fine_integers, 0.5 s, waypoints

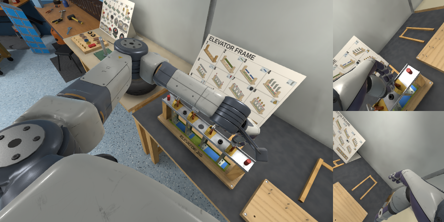R 392 -469 557, 0 0 -100, 100 0 0, 96, tips 15 -12 123, 21 106 124, 4 106 125, -13 107 122, -28 104 102. L 444 -39 229, 0 -1 -100, -83 56 0, 12, tips 15 -33 125, 24 -60 125, 6 -60 125, -10 -40 66, -21 -39 60. Base. Camera 113 43 705, 51 34 -79, 56 -83 0
39183,-46903,55664,-22224,-22200,19,9600,1497,-1204,12306,2110,10565,12424,396,10633,12532,-1253,10669,12163,-2813,10436,10222,44444,-3889,22894,14641,-27725,65,1201,1486,-3329,12465,2381,-6034,12535,604,-6026,12519,-967,-3979,6581,-2105,-3886,5978,0,0,0

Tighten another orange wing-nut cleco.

39164,-46968,55642,-22223,-22200,5,9600,1492,-1201,12307,2112,10562,12425,393,10631,12533,-1256,10666,12164,-2814,10434,10224,44308,-3923,22599,5096,-30930,-57,0,1835,-6555,11012,2075,-4308,11855,508,-4462,11769,-968,-3979,6281,-2008,-3887,5641,-3,-5,1
